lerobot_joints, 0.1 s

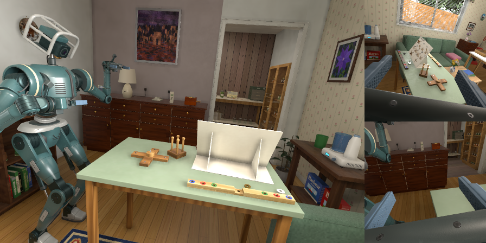R joints 8 48 17 107 -46 85 -67, 380 -262 1095, 10 99 -7, 98 -9 15, 110. L joints 8 56 72 131 -74 86 5, 296 384 1288, 90 -44 -7, -44 -90 0, 110. Torso joints 385. Base. Camera 1017 -1040 1264, -13 96 -24, 98 16 9
{"right_j1.pos": 8.0, "right_j2.pos": 48.1, "right_j3.pos": 16.8, "right_j4.pos": 107.1, "right_j5.pos": -46.1, "right_j6.pos": 85.4, "right_j7.pos": -66.7, "right_grip.pos": 100, "left_j1.pos": 8.4, "left_j2.pos": 55.8, "left_j3.pos": 72.2, "left_j4.pos": 130.9, "left_j5.pos": -74.2, "left_j6.pos": 86.0, "left_j7.pos": 5.0, "left_grip.pos": 100, "t1.pos": 385.3, "forward.pos": 0.0, "left.pos": 0.0, "turn_left.pos": 0.0}

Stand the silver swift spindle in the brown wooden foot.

{"right_j1.pos": 8.0, "right_j2.pos": 48.2, "right_j3.pos": 16.8, "right_j4.pos": 107.1, "right_j5.pos": -46.1, "right_j6.pos": 85.4, "right_j7.pos": -66.6, "right_grip.pos": 100, "left_j1.pos": 8.4, "left_j2.pos": 55.8, "left_j3.pos": 72.2, "left_j4.pos": 130.8, "left_j5.pos": -74.2, "left_j6.pos": 86.0, "left_j7.pos": 4.9, "left_grip.pos": 100, "t1.pos": 385.3, "forward.pos": -2.5, "left.pos": 17.9, "turn_left.pos": -0.7}
